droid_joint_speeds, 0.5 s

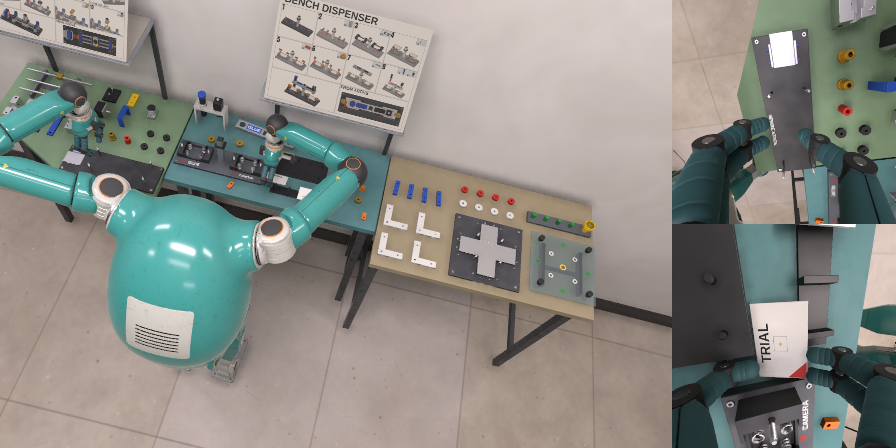R joints 106 59 -78 105 -78 87 69, 446 -129 807, -23 1 -97, -97 0 23, 45, tips 0 -33 130, 12 29 130, -12 29 130. L joints 111 128 -72 133 -67 89 21, 314 406 948, 1 0 -100, 98 -18 1, 30, tips 0 24 146, 12 -23 146, -12 -23 146. Torso joints 371. Base. Camera -600 -367 2462, 49 -1 -87, 21 -97 13

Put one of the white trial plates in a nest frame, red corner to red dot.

[0.04, 0.15, 0.02, 0.40, -0.26, -0.12, 0.26, 0.77, 0.000, 0.000, 0.000, 0.000, 0.000, 0.000, 0.000, 0.000, 0.000, 0.00, 0.00, 0.00, 0.00, 0.00, 0.00, 0.00, 0.76, 0.000, 0.000, 0.000, 0.000, 0.000, 0.000, 0.000, 0.000, 0.000, 0.000, 0.000, 0.000, 0.000]
